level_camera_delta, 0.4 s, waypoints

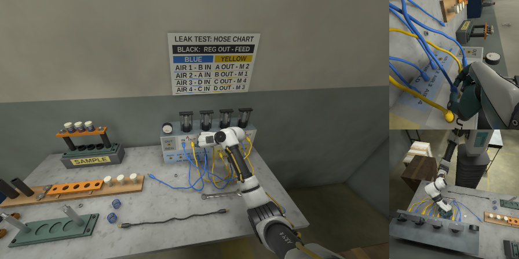R 50 510 601, -10 70 70, -99 0 -14, 3, tips 17 33 106, 18 60 109, 7 44 69, -10 40 60, -21 39 55. Base. Head -22 33. Camera 1500, 0 56 83, 100 -1 0

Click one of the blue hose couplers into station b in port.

R500500505500498500497t504524483i506474480m500500495r500501497l500501497 B500500500
